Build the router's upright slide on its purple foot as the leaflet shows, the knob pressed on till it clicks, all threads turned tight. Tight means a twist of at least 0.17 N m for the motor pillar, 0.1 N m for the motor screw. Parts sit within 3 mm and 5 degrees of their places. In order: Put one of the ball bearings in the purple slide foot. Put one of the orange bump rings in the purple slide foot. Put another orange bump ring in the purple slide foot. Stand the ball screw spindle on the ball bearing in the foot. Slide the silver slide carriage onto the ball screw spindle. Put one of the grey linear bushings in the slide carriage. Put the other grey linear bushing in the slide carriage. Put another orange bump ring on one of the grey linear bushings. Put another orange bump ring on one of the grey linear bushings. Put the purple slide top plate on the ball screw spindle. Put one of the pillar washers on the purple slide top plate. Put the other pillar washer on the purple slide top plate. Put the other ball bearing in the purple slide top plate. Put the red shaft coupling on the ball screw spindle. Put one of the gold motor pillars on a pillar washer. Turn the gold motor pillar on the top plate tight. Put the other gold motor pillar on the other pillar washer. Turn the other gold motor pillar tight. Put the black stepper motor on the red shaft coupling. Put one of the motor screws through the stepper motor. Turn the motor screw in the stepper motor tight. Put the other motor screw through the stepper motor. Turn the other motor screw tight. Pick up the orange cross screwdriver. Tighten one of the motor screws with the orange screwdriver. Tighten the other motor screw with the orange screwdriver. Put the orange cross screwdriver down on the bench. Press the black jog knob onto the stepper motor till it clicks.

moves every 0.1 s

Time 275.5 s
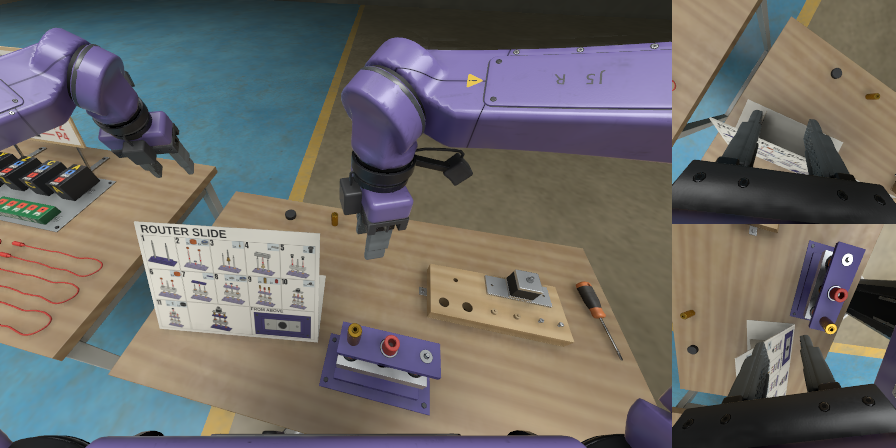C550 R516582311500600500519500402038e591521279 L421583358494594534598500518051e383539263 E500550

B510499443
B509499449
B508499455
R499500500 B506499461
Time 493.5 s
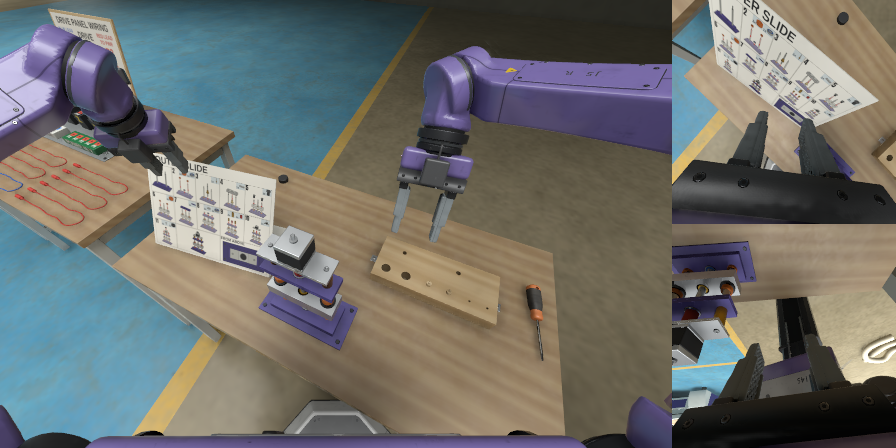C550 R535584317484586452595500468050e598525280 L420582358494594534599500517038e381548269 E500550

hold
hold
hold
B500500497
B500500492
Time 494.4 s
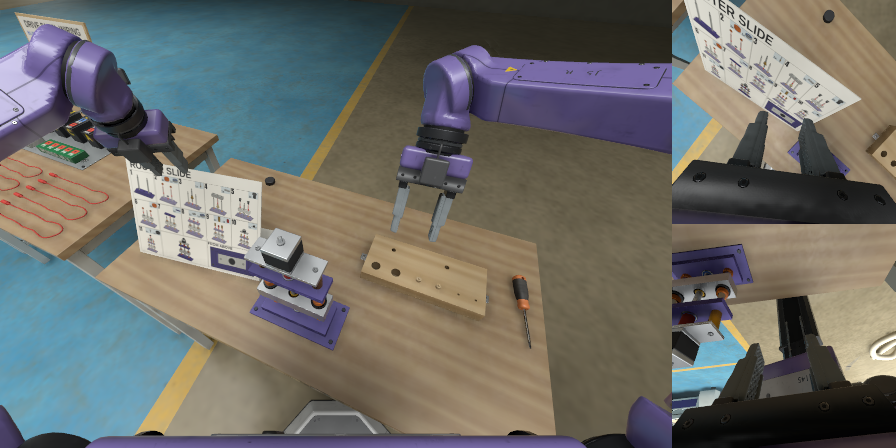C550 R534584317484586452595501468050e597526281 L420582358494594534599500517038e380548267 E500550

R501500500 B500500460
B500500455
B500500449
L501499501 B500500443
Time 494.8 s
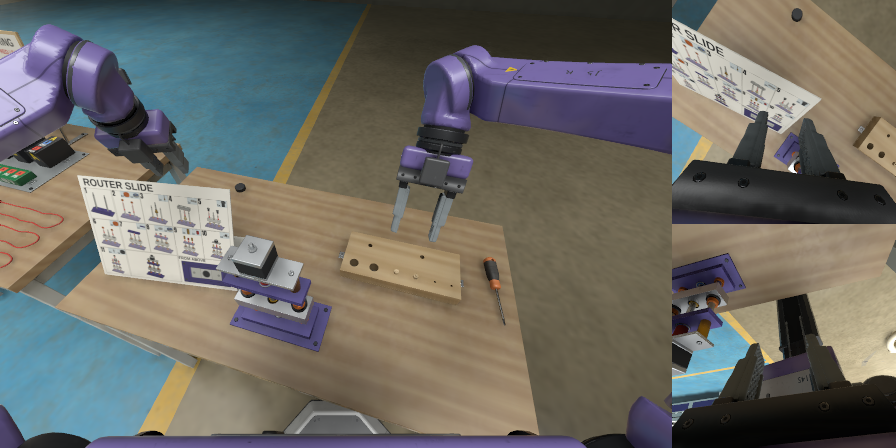C550 R535584317484586452595501468050e597526282 L420582358494594534599500517038e380548267 E500550

R501500499 B500500438
B500500433
L501500500 B500500429
B500500425
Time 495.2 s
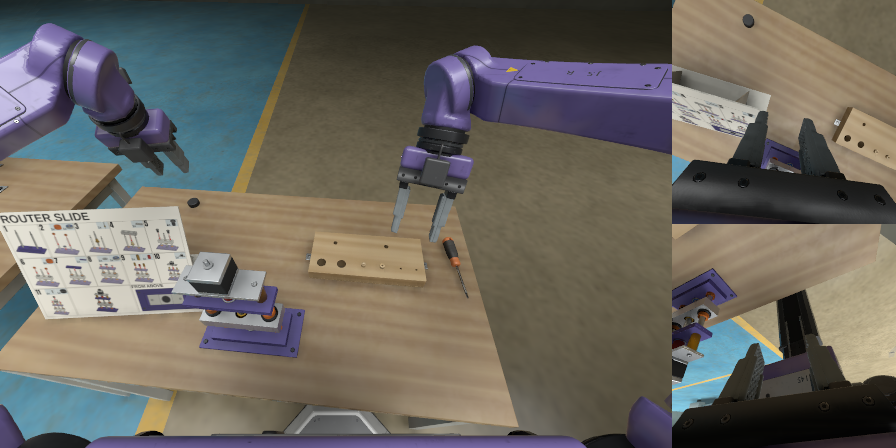C550 R535584317484586452595501468050e597526282 L420582358494594534599500517038e380548266 E500550

R501500500500501500500 B500500421
B500500417
B500500415
B500500413
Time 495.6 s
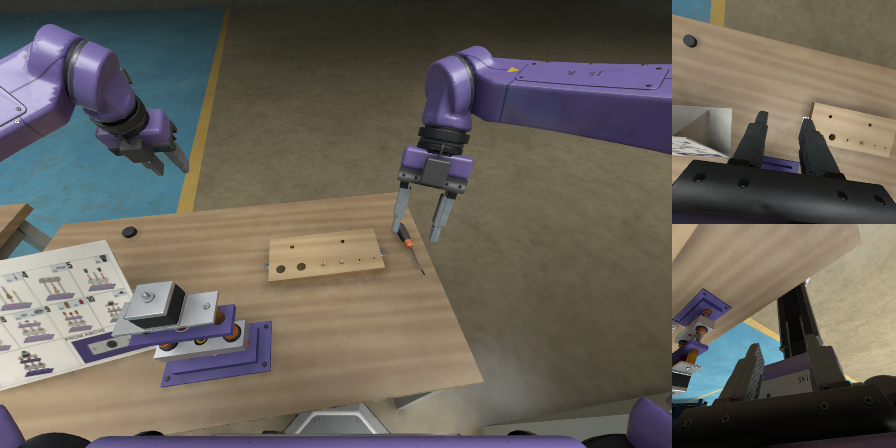C550 R535584317483586452595501467050e597526283 L420582358494594534599500517038e380548266 E500550

L501499500 B500500410
B500500408
B500500407
B500500407
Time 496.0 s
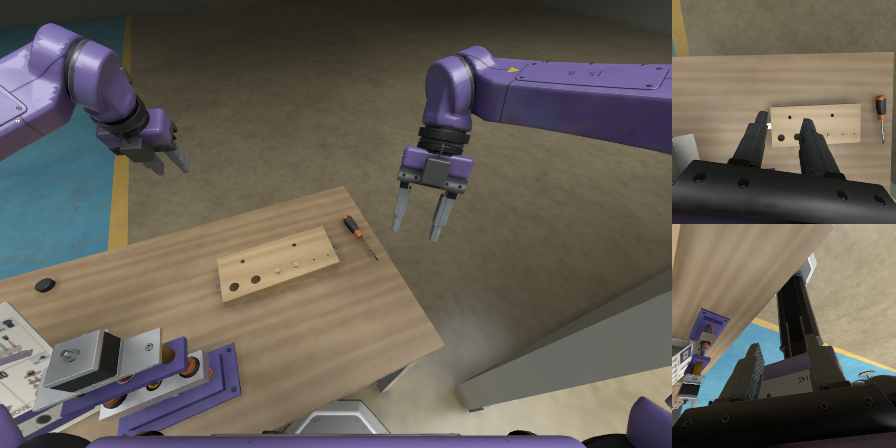C550 R535584317483586452595501467050e597526283 L420582358494594534599500517038e380548265 E500550

B500500406
B500500406
B500500406
B500500408
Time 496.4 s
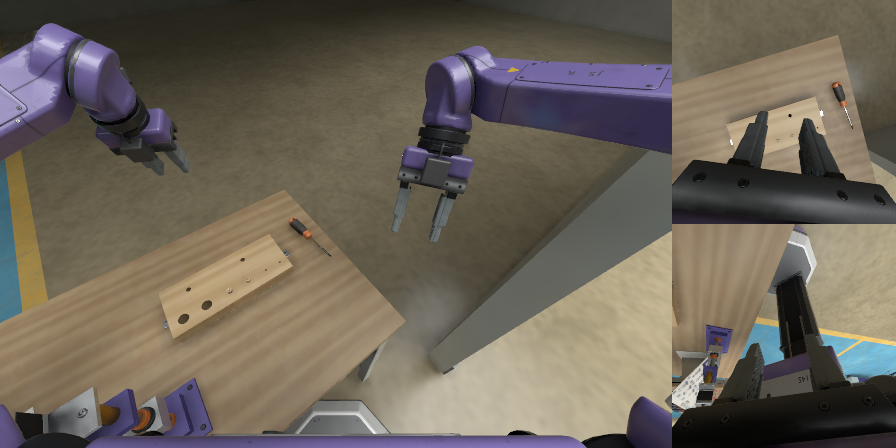C550 R535584317483586452595501467050e597526283 L420582358494594534599500517038e380548265 E500550

B500500409
B500500411
L500500499 B500500413
B500500417
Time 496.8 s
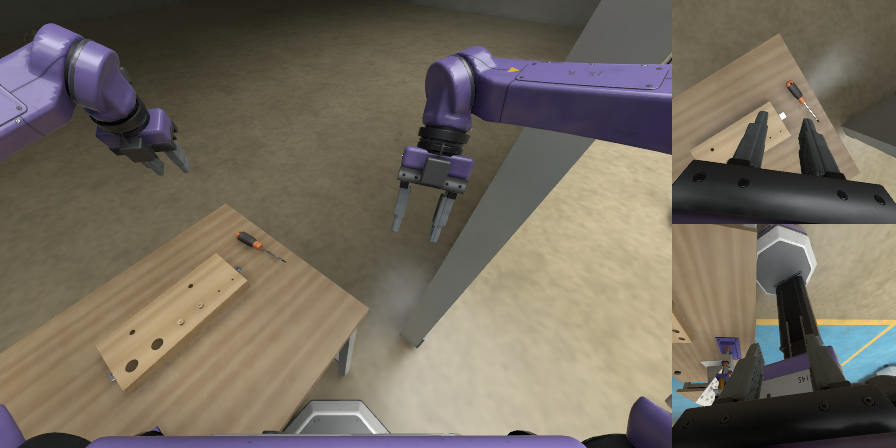C550 R535584317483586452595501467050e597526283 L420582358494594534599500517038e380548266 E500550

B500500420
B500500424
B500500428
B500500432
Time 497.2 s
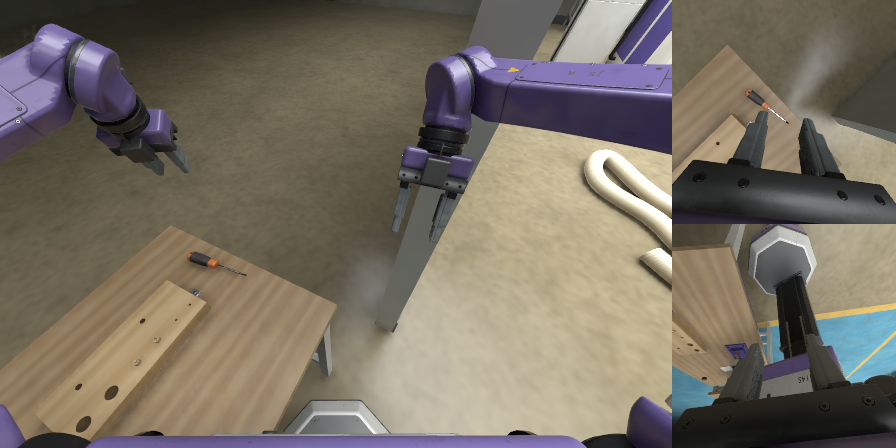C550 R535584317483586452595501467050e597526282 L420582358494594534599500517038e380548267 E500550

B500500436
L499500499 B500500441
B500500447
B500500453
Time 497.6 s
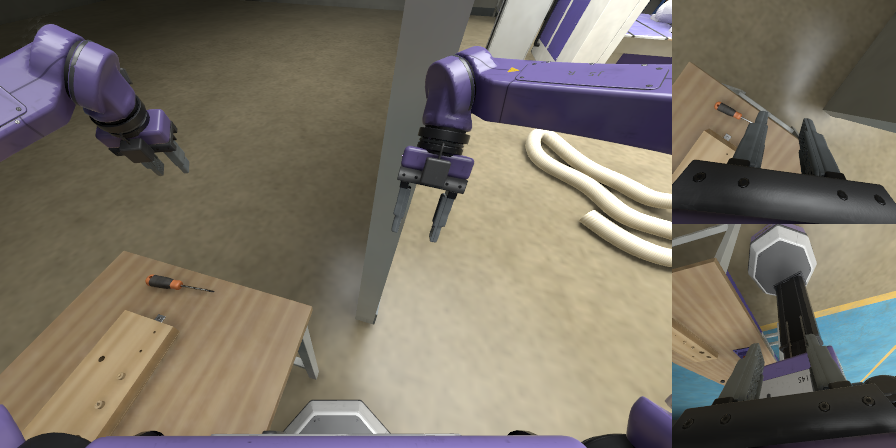C550 R535584317483586452595501467050e597526281 L420582358494594534599500517038e380548267 E500550

B500500459
R499500500 B500500464
L499500500 B500500470
R499500500 B500500476
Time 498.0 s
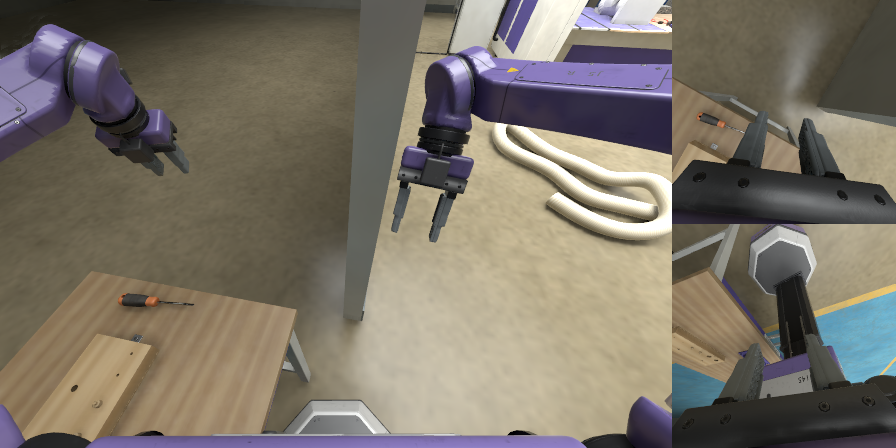C550 R535584317483586452595501467050e598526281 L420582358494594534599500517038e380548268 E500550

L499500499 B500500483
R498499500500499499500 L498500499 B500500490
hold
B494500499
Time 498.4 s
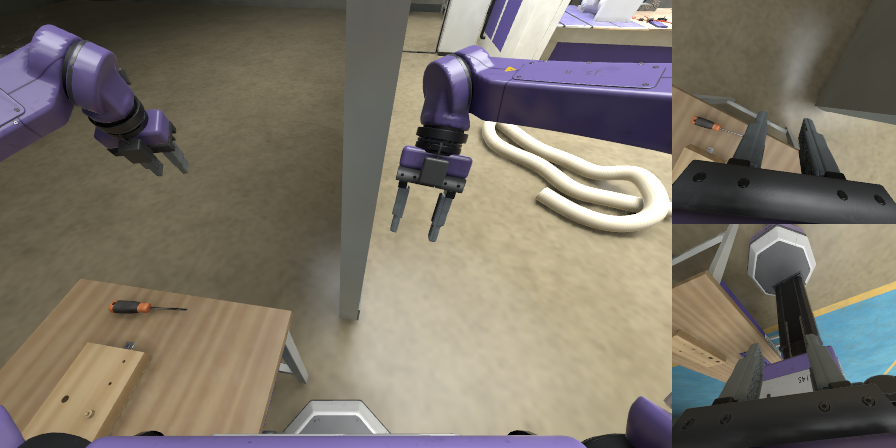C550 R534584317484586452595500468050e598525280 L420582358494594534599500517038e381548269 E500550

B485500500
B473500500
B463500500
B453500500
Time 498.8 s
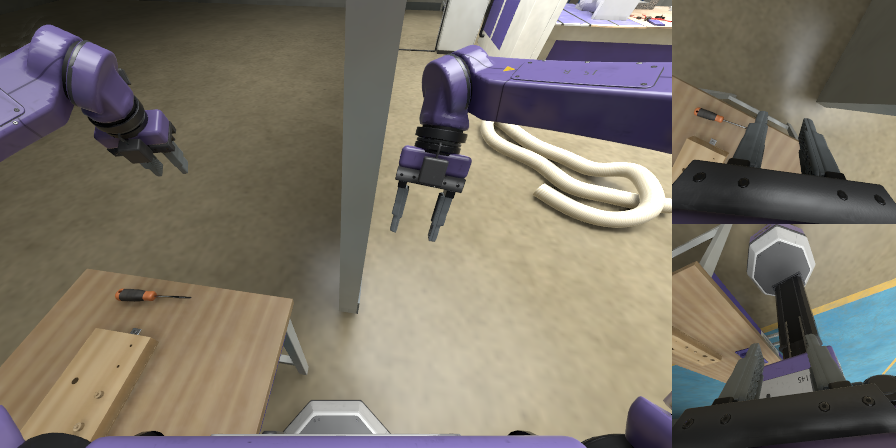C550 R534584317484586452595500468050e597525282 L420582358494594534599500517038e381548271 E500550

R500499496 B445500500
B438500500
B433500499
B429500499
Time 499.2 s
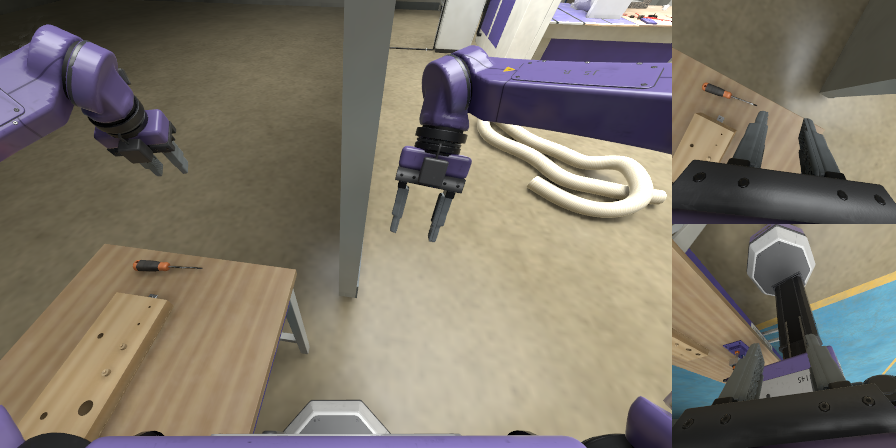C550 R534584317484586452595500468050e598525283 L420582358494594534599500517038e381548272 E500550

B426500499
B425500499
L500499499 B427500499
B430500499
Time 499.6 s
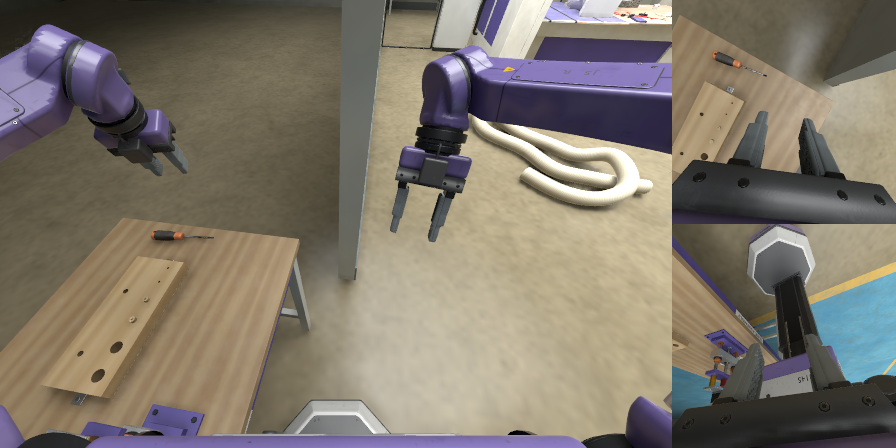C550 R534584317484587452595500468050e598525284 L420582358494594534599500517038e381548273 E500550

B435500499
B441500499
B448500499
B456500500
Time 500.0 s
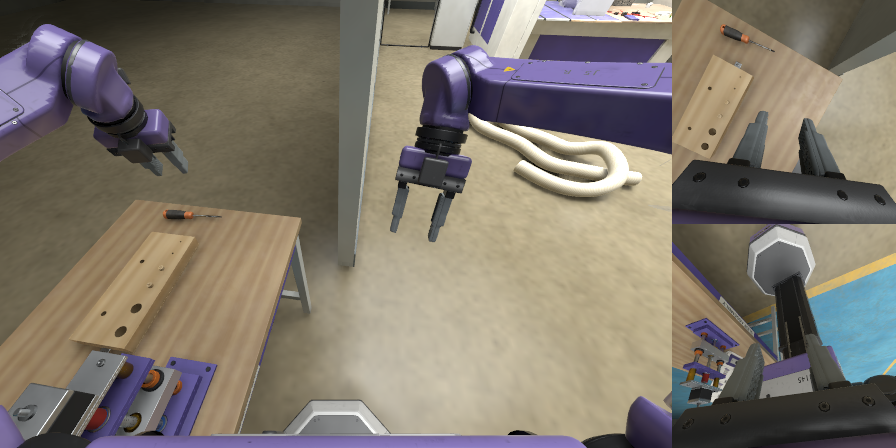C550 R534584317484587453595500468050e598525283 L420582358494594534599500517038e381548272 E500550

B466500500
B478500500
B489500500
B497500503
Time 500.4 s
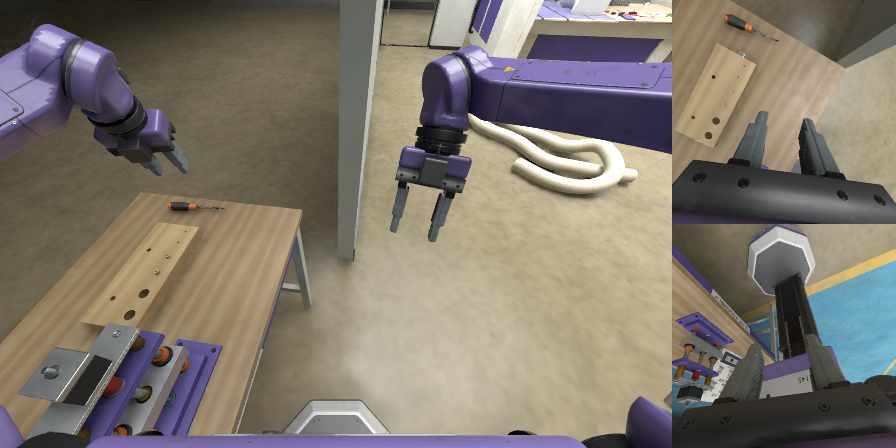C550 R534584317484587453595500468050e598525281 L420582358494594534599500517038e381548270 E500550

B500500509
B501500519
B500500529
L498499497 B500500539
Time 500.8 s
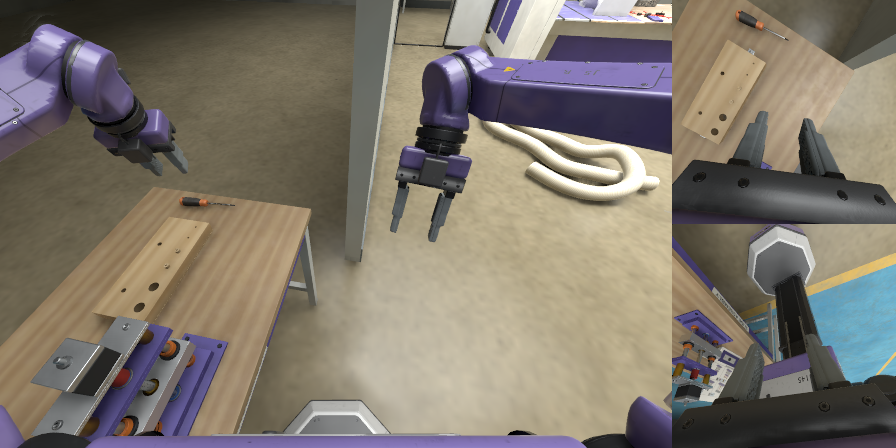C550 R534584317484586452595500468050e598525279 L420582358494594534599500517038e381548271 E500550

B500500547
R499500500 B500500555
B500500562
R499500501 L499500500 B500500568
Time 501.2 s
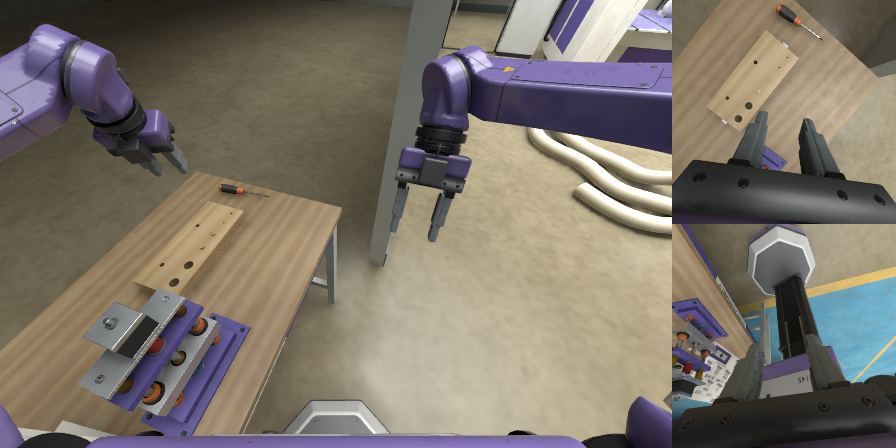C550 R534584317484586452595500468050e599525278 L420582358494594534599500517038e381548271 E500550

B500500574
L498500499 B500500579
B500500584
L499500499 B500500587
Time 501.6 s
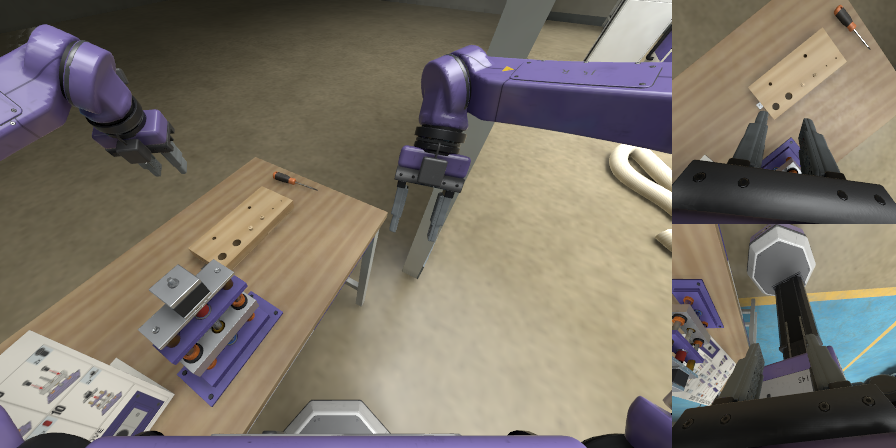C550 R534584317484586452595500468050e599525278 L419582358494594534599500517038e382548272 E500550

B500500589
B500500590
B500500590
B500500588
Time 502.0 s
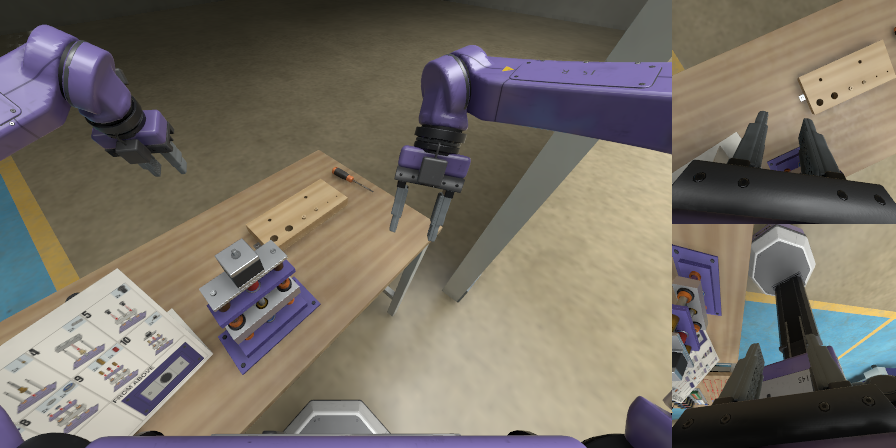C550 R534584317484586452595500468050e597525280 L419582358494594534599500517038e380549268 E500550

B500500586
R500500499 B500500583
B500500580
B500500574
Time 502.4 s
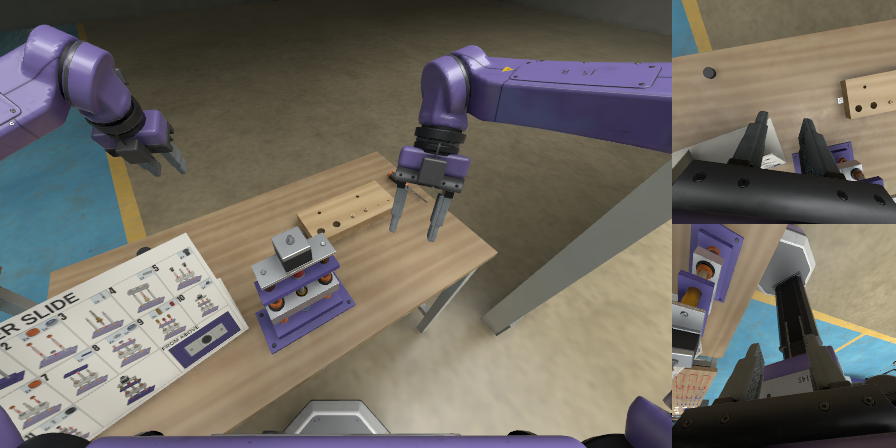C550 R534584317484586452595500468050e599525278 L419582358494594534599500517038e382549272 E500550

B500500568
B500500561
B500500554
B500500545
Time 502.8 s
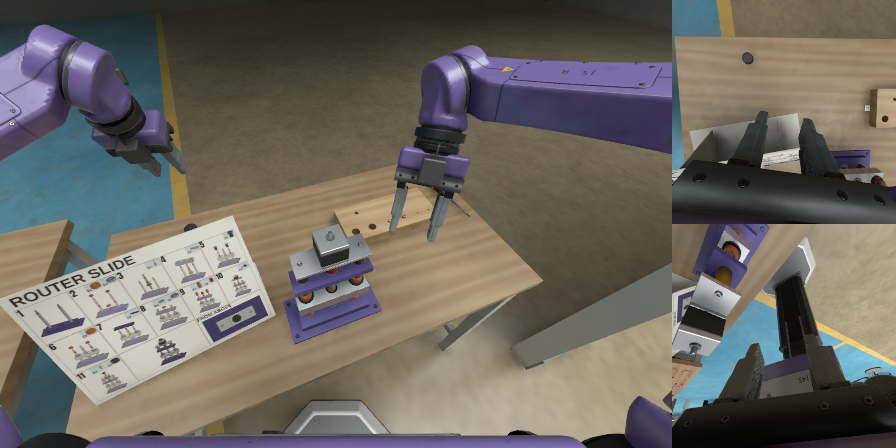C550 R534584317484586452595500468050e598525281 L419582358494594534599500517038e380549268 E500550

R501500500 L502500501 B500500537
R502500500 B500500528
B500500519
hold
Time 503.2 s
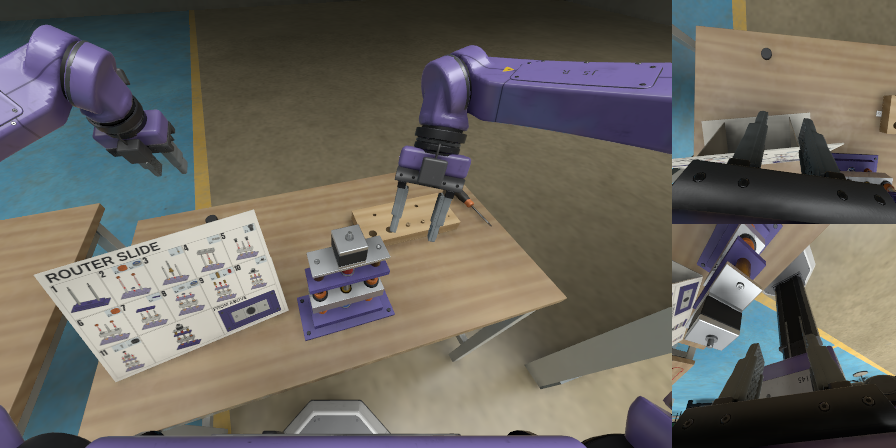C550 R534584317484586452595500468050e598525280 L420582358494594534599500517038e381548269 E500550

L502499500 B507500502
B519500499
B535500500
B548500500
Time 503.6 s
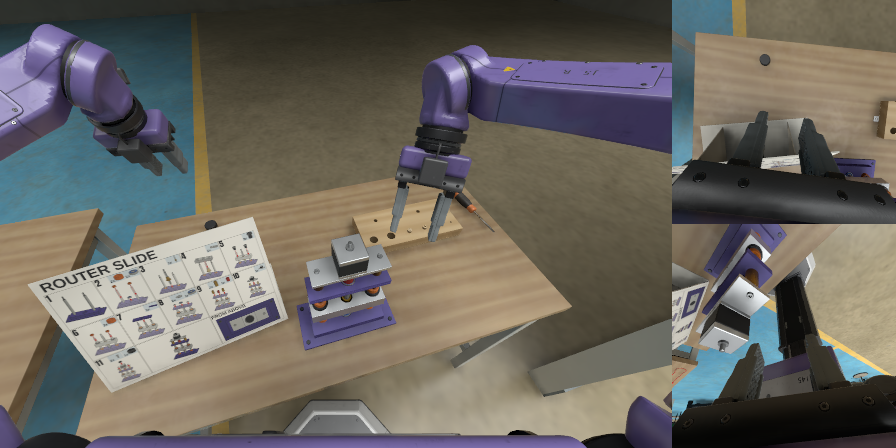C550 R534583318484587453595500468050e598526280 L420581358494594535599500517038e380548268 E500550

R500502506 B558500500
B562500500
B562500500
B557500500
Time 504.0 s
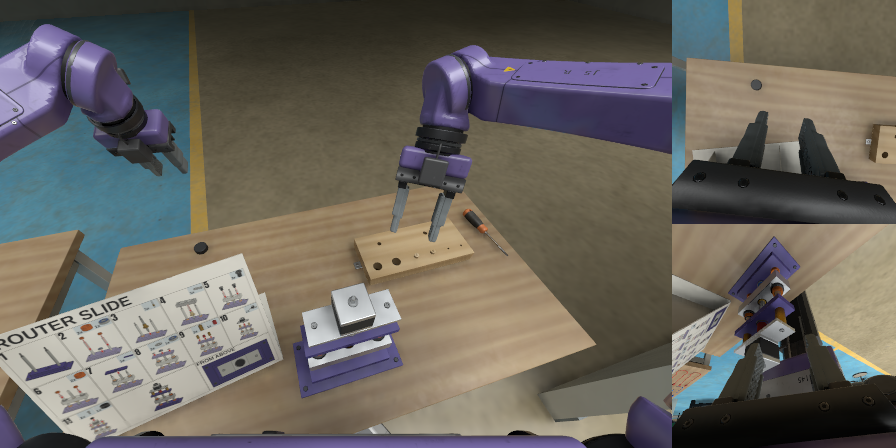C550 R534584317484586452595500468050e598525277 L420582358494594534599500517038e381548265 E500550

B547500500
B533500500
B516500500
hold
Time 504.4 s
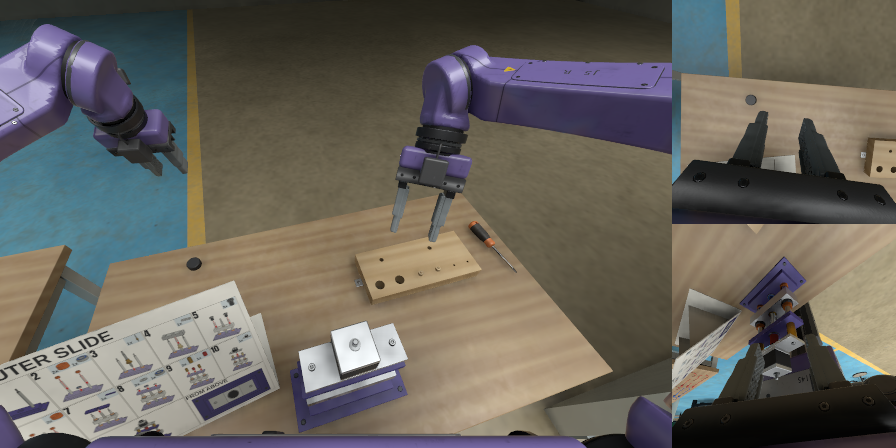C551 R534584316484586452595500468050e598525278 L420583357494594533599500517038e381548267 E500550

hold
hold
hold
hold
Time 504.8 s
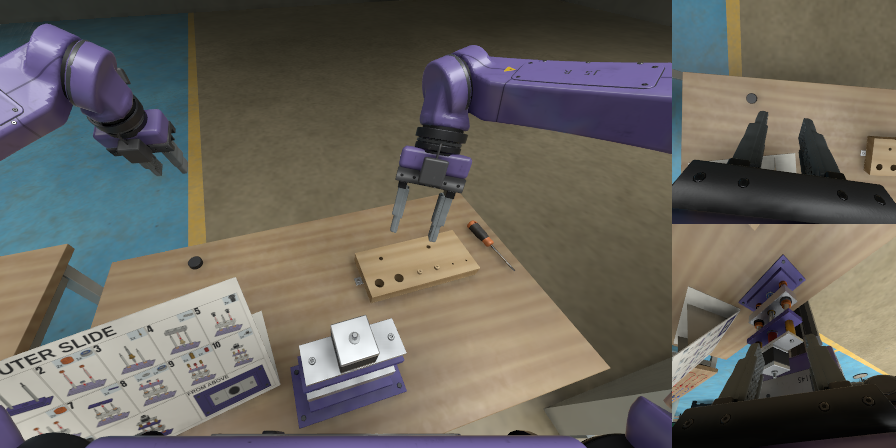C550 R534584317484587452595500468050e598525280 L420582358494594534599500517038e381548269 E500550

hold
hold
hold
L498507499499500500524
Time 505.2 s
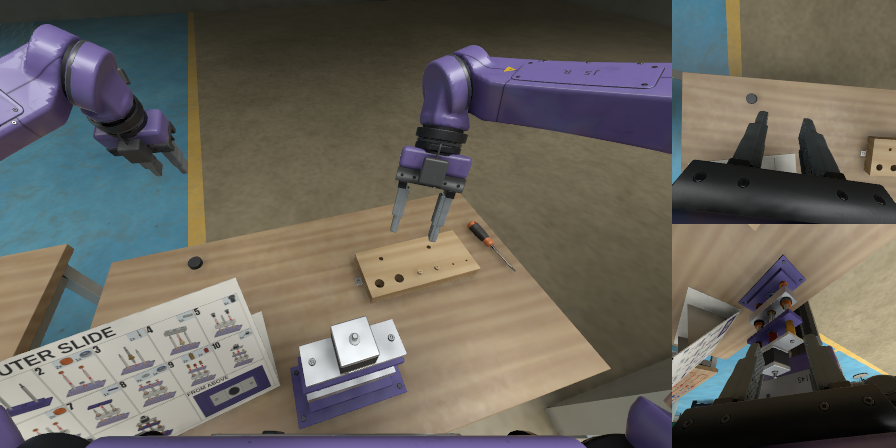C550 R534584317484587452595500468050e598525281 L420582358494594534599500517038e381548269 E500550

L494518501498500500500
L488536501496499499500
L483551500494499499500
L479563499492499498500
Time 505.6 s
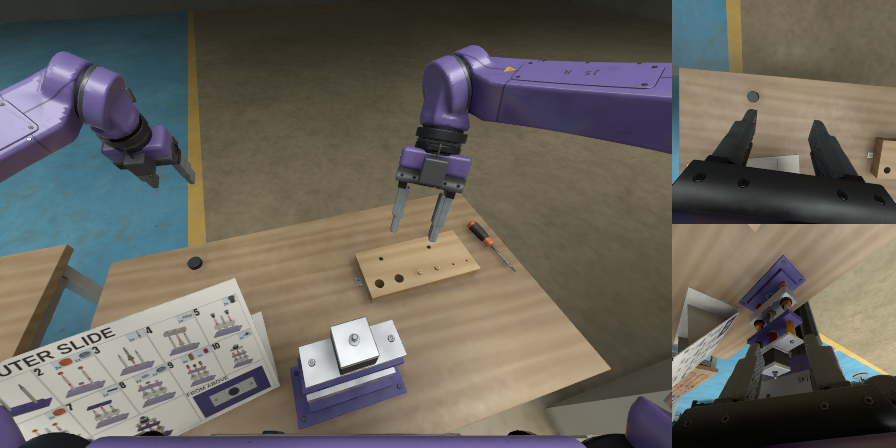C550 R534584317484586452595500468050e598525280 L416592358494595530598500518062e379551269 E500550

L477570498491499498500
L475574499491498498500
L475576499491498498500
L474576499491498498500
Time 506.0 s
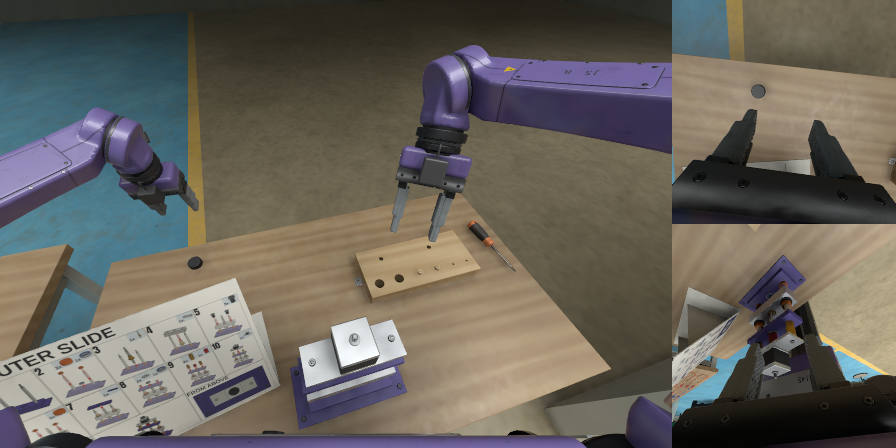C550 R534584317484586452595500468050e598525280 L409614358496598521598500519062e378557269 E500550

L475576498491499498500
L475576498491499498500
L475576498491498498500
L475576498491498498500
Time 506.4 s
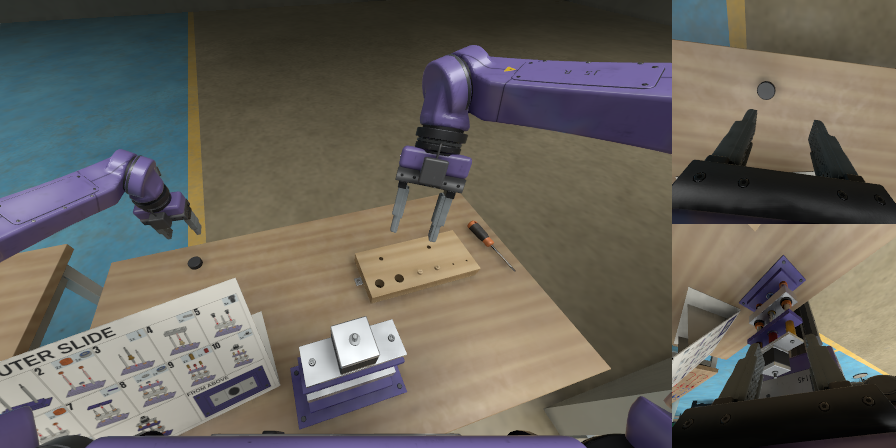C550 R534584317484587452595500468050e598525280 L402637357498599511598500521062e378563273 E500550

L475575499492498498500
L477570499492499499500
L480563499494499499500
L485550499495499499500
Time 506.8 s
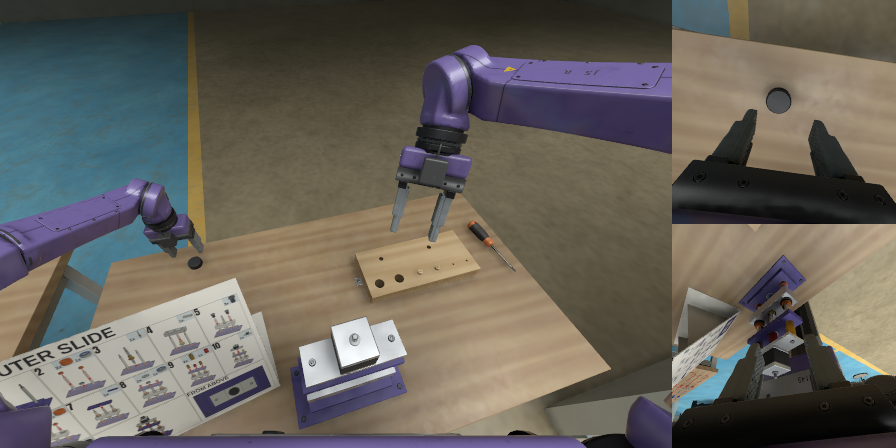C550 R534584317484587452595500468050e598525280 L395658357499600502597500522062e381570279 E500550

L491538500
L495523500
hold
hold
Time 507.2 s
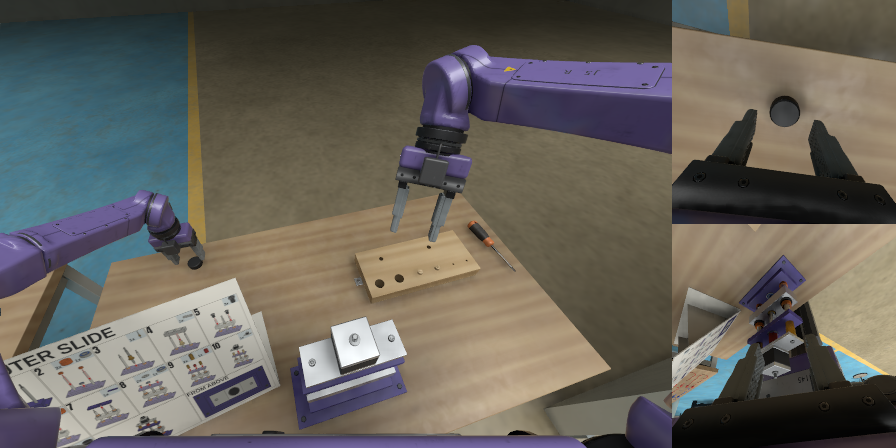C550 R534584317484586452595500468050e598525280 L393665357500600500597500523062e383573282 E500550

L500501500
hold
hold
L500506502
L500512503
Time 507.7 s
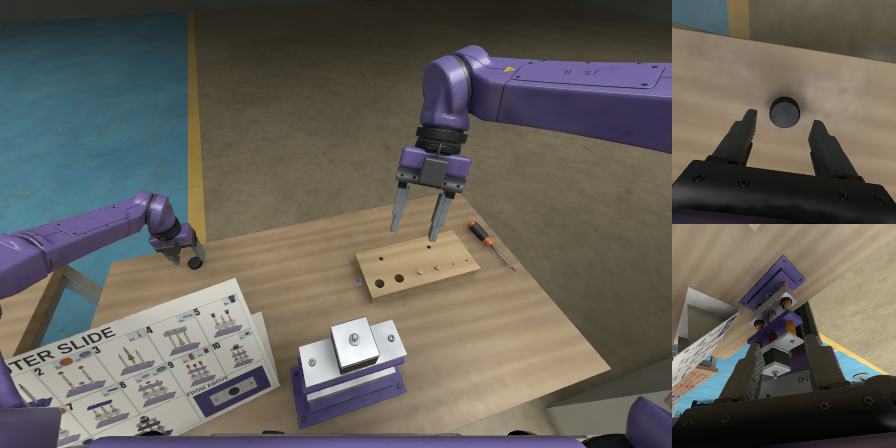C550 R534584317484586452595500468050e598525280 L393666357500600500597500523062e383574282 E500550

L500518503
L500520503
L500519502
L500517501500500500500
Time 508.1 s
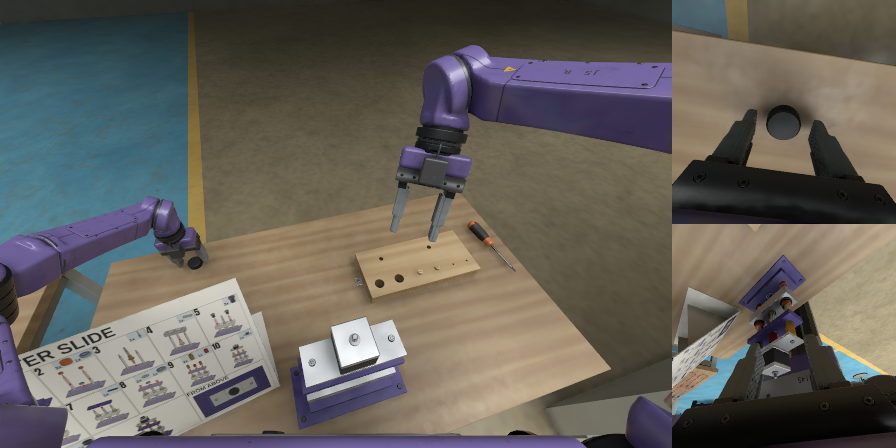C550 R534584317484586452595500468050e598525280 L393672358500600500597500523062e385576284 E500550

L500512500
hold
hold
L500501500500500500460
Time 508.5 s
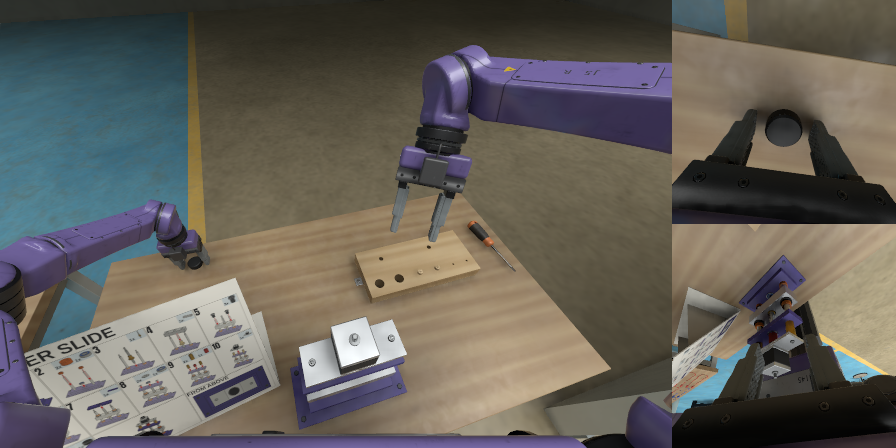C550 R534584317484586452595500468050e598525280 L393674358500600500597500523061e386578285 E500550

L500500500500500500460
L500500500500500500460
L500500500500500500490
L500500500500500500490
L500500500500500500490
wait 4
L502494499
L506487498
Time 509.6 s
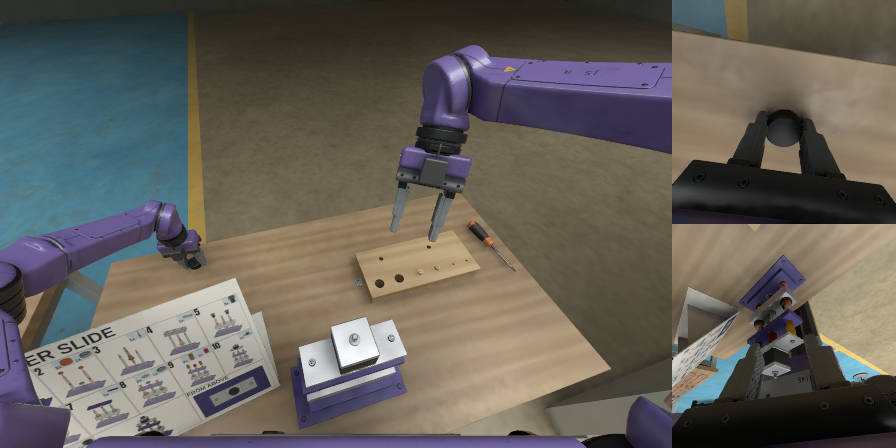C550 R534584317484586452595500468050e598525280 L393674358500600500597500523039e386578285 E500550

L516477494
L528470489
L541464484
L550459481e491482488
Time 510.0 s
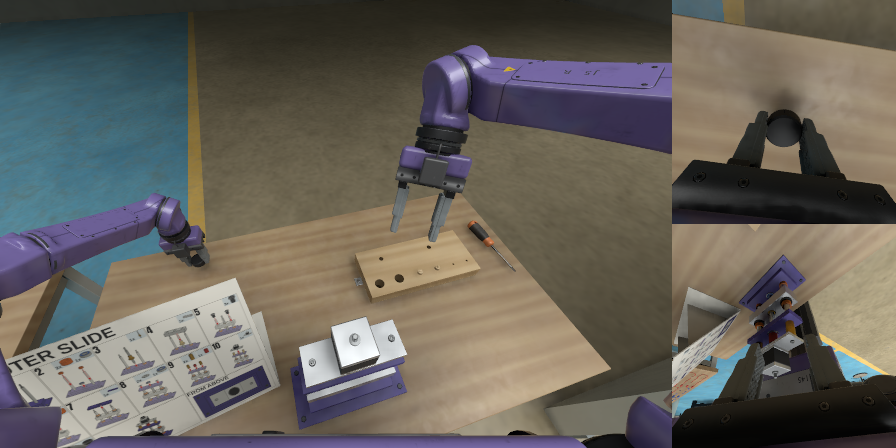C550 R534584317484586452595500468050e598525280 L401665355500600500597500523039e384573283 E500550

L555456480
L558454479
L558453478
L558453478
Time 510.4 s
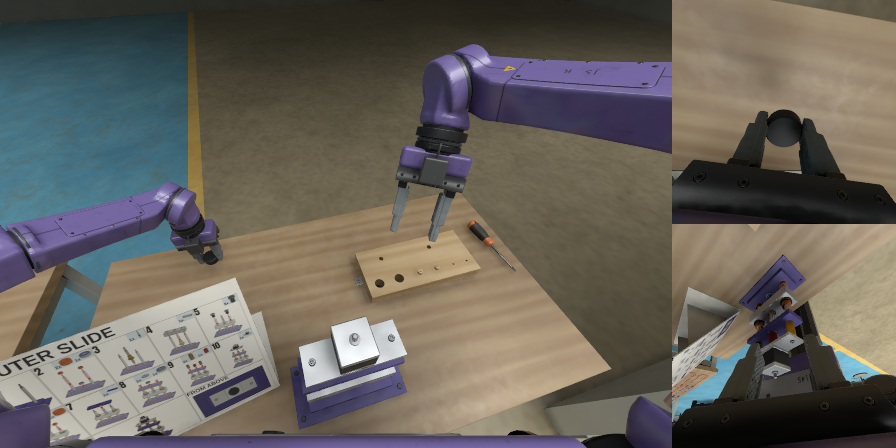C550 R534584317484586452595500468050e598525280 L418652349500600501597500523039e382568279 E500550

L558453478
L559454478
L559454478
L559454478
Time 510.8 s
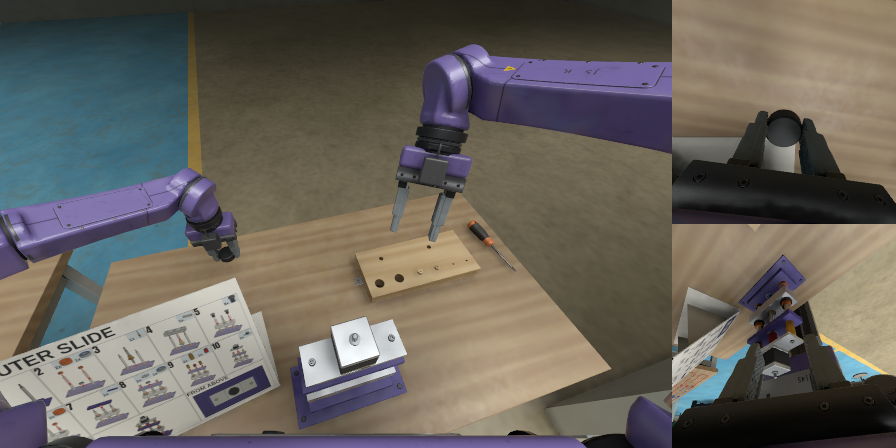C550 R534584317484586452595500468050e598525280 L435638343500600501597500523039e383562280 E500550

L558454476
L557454473
L555455468
L553456464
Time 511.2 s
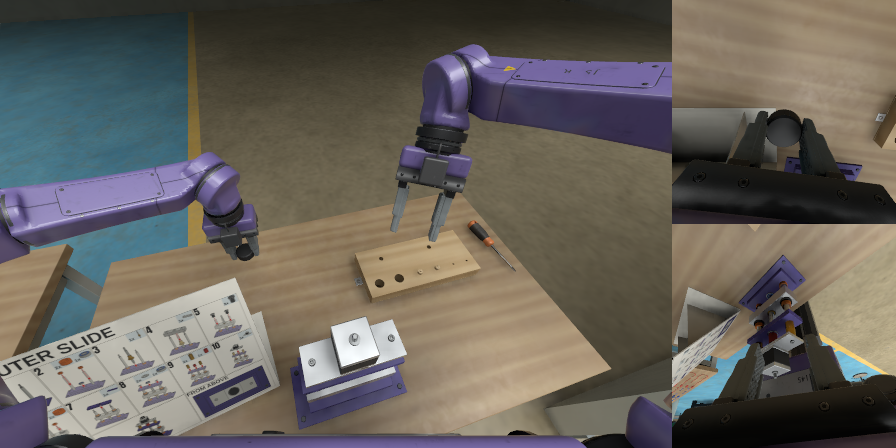C550 R534584317484586452595500468050e598525280 L452624335500600501597500523039e387555283 E500550

L551458460
L549459457
L548460455
L547460453
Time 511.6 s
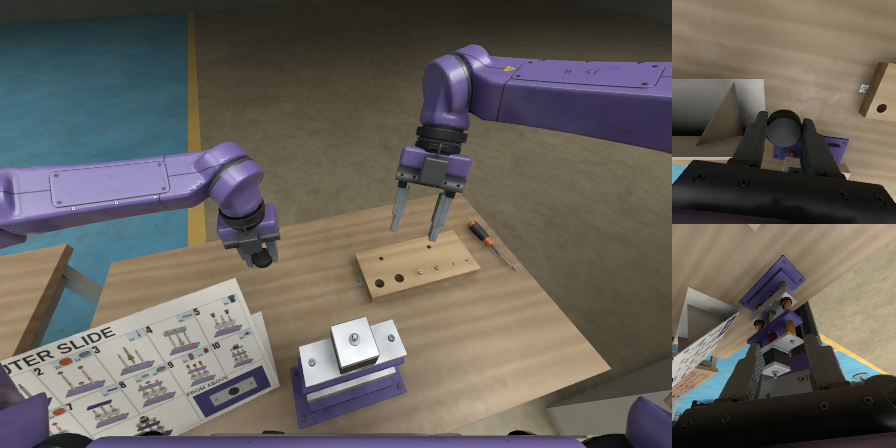C550 R534584317484586452595500468050e598525280 L467612322500600501597500523039e392549285 E500550

L547460452e521481510
L546460452
L546460452
L546460453
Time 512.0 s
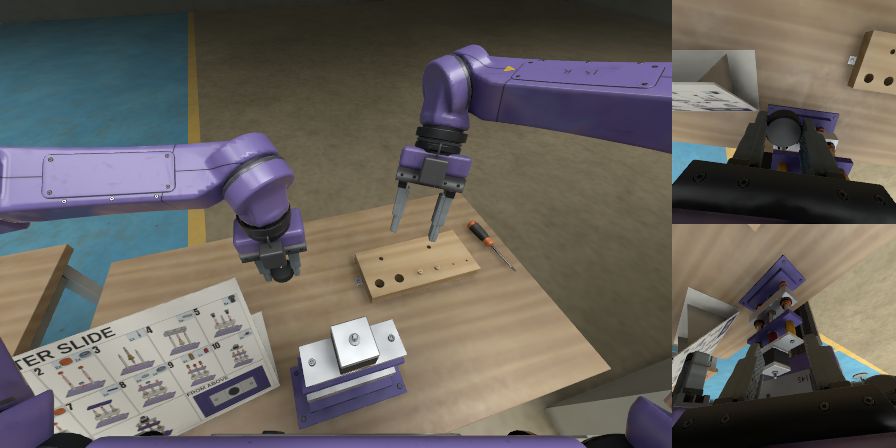C550 R534584317484586452595500468050e598525280 L481600308500600501597500523039e398543288 E500550

L547460453
L547460453
L548460452
L547461452
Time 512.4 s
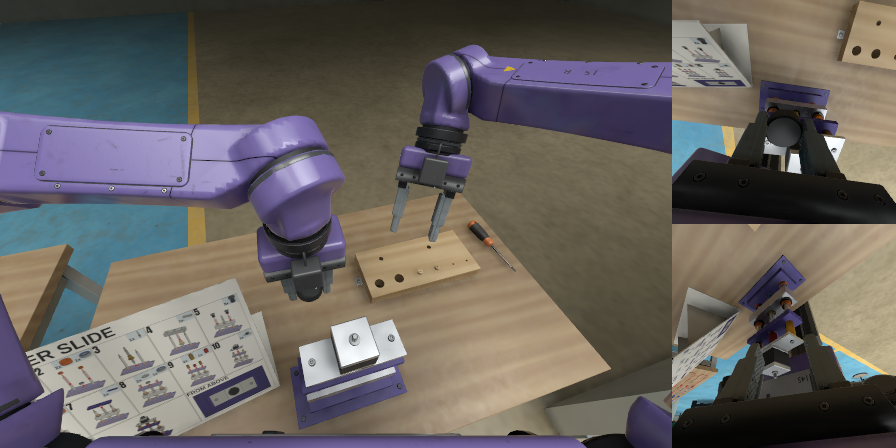C550 R534584317484586452595500468050e598525280 L493590296499600501597500523039e409535290 E500550

L545464454
L542468457
L534477465
L525487474
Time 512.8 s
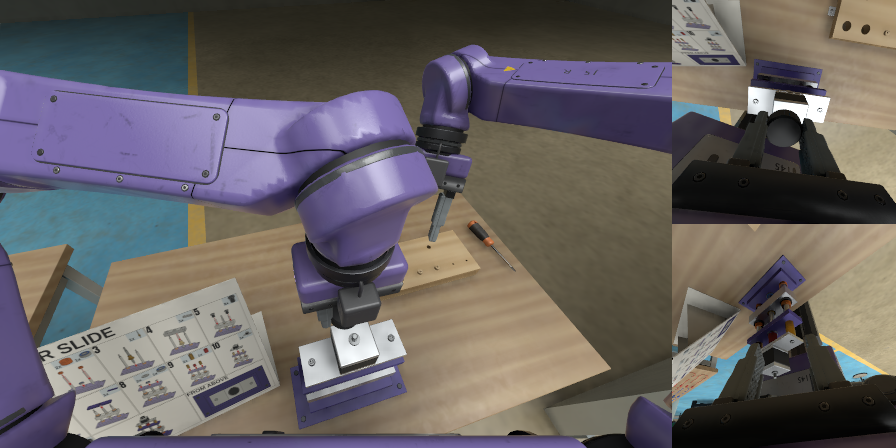C550 R534584317484586452595500468050e597525280 L506579282499600501597501523039e422528291 E500550

L515494485
hold
hold
L501500499
hold
